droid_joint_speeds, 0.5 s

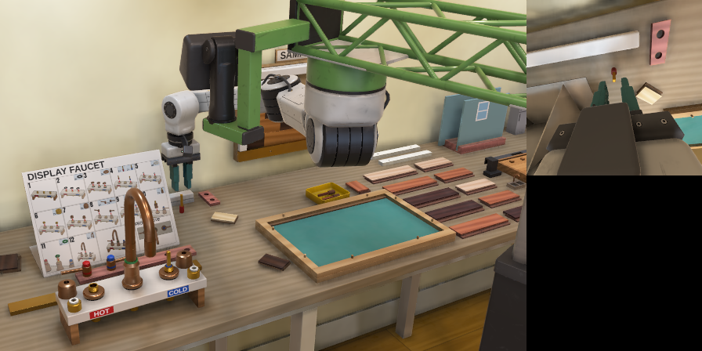R joints 39 84 -108 43 -80 74 -158, 952 -154 880, -1 0 -100, -31 -95 0, 26. Torso joints 440. Base. Camera -320 948 1670, 60 -68 -41, -74 -67 3

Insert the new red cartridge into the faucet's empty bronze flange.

[0.00, -0.02, -0.02, 0.01, -0.02, -0.04, 0.26, 0.80, 0.000, 0.000, 0.000, 0.000]
